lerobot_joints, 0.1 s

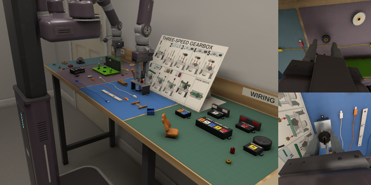R joints 0 52 22 115 -1 -9 -90, 341 -190 93, 0 0 -100, -100 0 0, 34. L joints 20 79 13 53 0 35 -36, 532 363 49, 1 0 -100, -27 -96 0, 43. Torso joints 909. Base. Camera -378 -1159 464, 55 76 -36, 81 -58 1
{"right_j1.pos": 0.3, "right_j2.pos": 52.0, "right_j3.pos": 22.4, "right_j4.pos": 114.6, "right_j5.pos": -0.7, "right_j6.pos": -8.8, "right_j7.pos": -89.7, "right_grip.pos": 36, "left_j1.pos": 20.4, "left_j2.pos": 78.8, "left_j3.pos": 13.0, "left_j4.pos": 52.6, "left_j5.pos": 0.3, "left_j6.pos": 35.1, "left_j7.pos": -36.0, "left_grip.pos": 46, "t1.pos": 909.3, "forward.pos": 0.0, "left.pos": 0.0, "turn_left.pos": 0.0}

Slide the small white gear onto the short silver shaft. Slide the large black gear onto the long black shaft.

{"right_j1.pos": 0.4, "right_j2.pos": 52.8, "right_j3.pos": 22.6, "right_j4.pos": 113.9, "right_j5.pos": -0.7, "right_j6.pos": -9.2, "right_j7.pos": -89.7, "right_grip.pos": 31, "left_j1.pos": 20.4, "left_j2.pos": 78.8, "left_j3.pos": 13.0, "left_j4.pos": 52.7, "left_j5.pos": 0.3, "left_j6.pos": 35.1, "left_j7.pos": -36.0, "left_grip.pos": 46, "t1.pos": 909.3, "forward.pos": 0.0, "left.pos": 0.0, "turn_left.pos": 0.0}
